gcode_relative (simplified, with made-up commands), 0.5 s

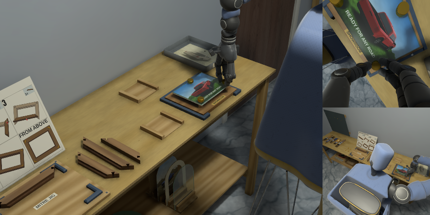R 565 -274 68, 0 0 -100, 85 -52 0, 15, tips 0 -23 177, 15 15 178, -15 15 178. Base. Camera -494 1402 1253, 53 -63 -56, -76 -65 0

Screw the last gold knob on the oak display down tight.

G91 G1 X0.1 Y-0.5 Z0.8 A-0.2 B-0.3 C-44.5 S0.5
M100 (thumb) 0.0 7.9 -3.5
M100 (index) 0.0 -6.6 -3.3
M100 (middle) 0.0 -6.7 -3.3
